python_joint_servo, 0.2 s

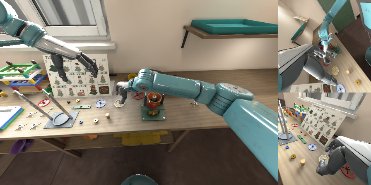R joints 84 15 -83 95 56 -52 66, 504 115 140, -17 41 -90, 89 46 4, 21, tips 17 22 106, 17 73 107, 6 43 74. L joints 91 56 -49 103 111 -89 -24, 461 224 318, 1 -3 -100, -26 97 -3, 92, tips 15 7 124, 23 -100 125, 7 -100 125. Torso joints 266. Base. Head 0 45. Camera 166 -1 523, 71 0 -71, 0 -100 0
right.servo_j([1.464, 0.259, -1.440, 1.652, 0.971, -0.913, 1.148])
right.gripper.move(0.021)
right.move_thumb(0.017, 0.022, 0.106)
right.move_index(0.017, 0.073, 0.107)
right.move_middle(0.006, 0.043, 0.074)
left.servo_j([1.580, 0.984, -0.862, 1.793, 1.929, -1.547, -0.425])
left.gripper.move(0.092)
left.move_thumb(0.015, 0.007, 0.124)
left.move_index(0.023, -0.100, 0.125)
left.move_middle(0.007, -0.100, 0.125)
torso.move(0.266)
base.move(0.000, 0.000, 0.000)
head.move(0.000, 0.785)

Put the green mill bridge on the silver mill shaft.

right.servo_j([1.465, 0.257, -1.441, 1.650, 0.972, -0.913, 1.147])
right.move_index(0.017, 0.072, 0.107)
left.servo_j([1.579, 0.985, -0.862, 1.792, 1.930, -1.547, -0.427])
left.move_index(0.024, -0.100, 0.125)
left.move_middle(0.007, -0.101, 0.125)
base.move(0.001, 0.052, -0.030)
